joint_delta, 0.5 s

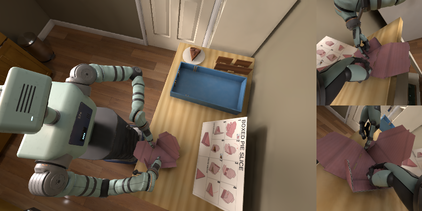R joints 24 13 -7 107 82 -127 10, 434 -154 18, -8 -15 -99, 47 87 -17, 0, tips 28 66 79, 24 93 102, 5 34 54. L joints 46 37 -62 121 51 -75 57, 380 -2 29, 6 -7 -100, -64 76 -9, 0, tips 28 -65 80, 25 -92 101, 4 -34 54. Torso joints 287. Base. Camera 505 -107 971, -10 33 -94, 99 11 -6

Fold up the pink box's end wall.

R501500495495494497502500t500501500i500498500m500500501 L481562497547515549440500t500500500i500500500m500500501 B500500500
